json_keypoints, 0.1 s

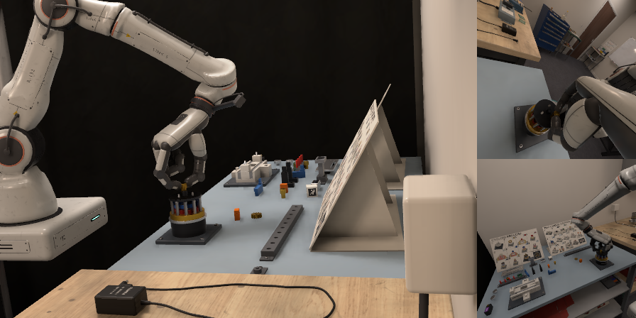R 464 49 112, -3 -3 -100, -68 -73 4, 0, tips 24 51 154, 26 82 156, 9 61 94, -14 58 84, -30 58 76. Base. Camera 948 -1182 424, -26 95 -19, 96 25 -9
{"arm": {"points": [467.5, 53.0, 231.8, 471.1, 56.3, 111.5, 457.5, 41.7, 112.3], "thumb": [24.1, 50.6, 154.3], "index": [26.2, 82.0, 156.3], "middle": [8.8, 61.5, 94.1], "ring": [-13.7, 57.8, 83.8], "little": [-30.5, 58.1, 75.7]}, "base": [0.0, 0.0, 0.000]}

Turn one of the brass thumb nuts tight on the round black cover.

{"arm": {"points": [469.2, 51.8, 231.0, 473.5, 53.9, 110.7, 456.5, 43.4, 111.6], "thumb": [26.3, 65.5, 146.5], "index": [28.6, 67.6, 149.0], "middle": [8.8, 62.4, 90.1], "ring": [-14.7, 58.8, 80.8], "little": [-30.5, 59.1, 72.7]}, "base": [-0.1, -0.2, 0.000]}
